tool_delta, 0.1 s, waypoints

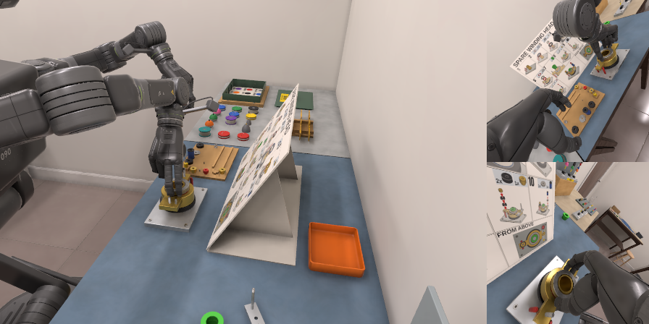R -146 457 683, 1 100 0, 3 0 -100, 54, tips 16 11 124, 24 80 125, 6 81 126, -10 42 56, -22 42 51. L -192 370 976, 0 100 0, -82 0 57, 61, tips 15 -9 124, 24 -85 126, 6 -85 125, -10 -40 66, -21 -40 59. Base. Camera 533, 2 50 87, 100 -3 0

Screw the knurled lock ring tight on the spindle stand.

R498497500500499501505t500497500i500503500m500503500r500500500l500499501 L500500501500501502500t500500500i500500500m500500500r500500499l499500499 B500500500
